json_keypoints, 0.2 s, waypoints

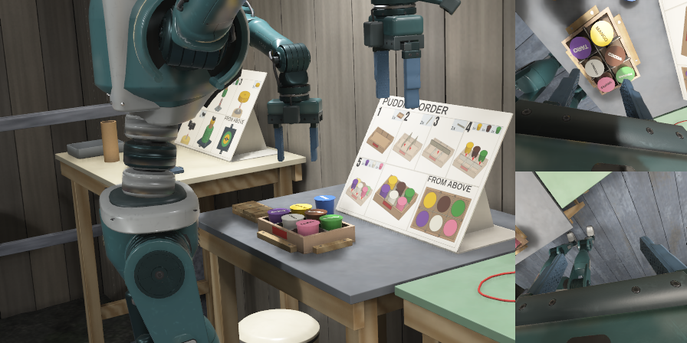R 340 -339 1174, 0 0 -100, 0 -100 0, 110. L 312 186 981, 0 0 -100, 89 -46 0, 62. Base. Camera -132 -1571 1367, 19 96 -22, 98 -21 -6
{"right": {"points": [340.2, -339.3, 1294.3, 340.2, -274.3, 1174.3, 340.2, -404.3, 1174.3]}, "left": {"points": [312.0, 185.8, 1101.3, 348.7, 167.1, 981.3, 275.9, 204.8, 981.2]}, "base": [0.0, 0.0, 0.000]}

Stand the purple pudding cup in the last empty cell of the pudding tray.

{"done": true}
